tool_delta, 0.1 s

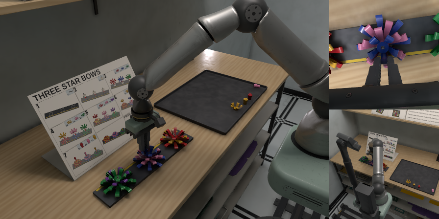R -69 590 699, 0 100 0, -69 0 -73, 11. Camera 1455, 0 53 84, 100 0 0

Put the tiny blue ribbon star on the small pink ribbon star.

R501501500500500500515
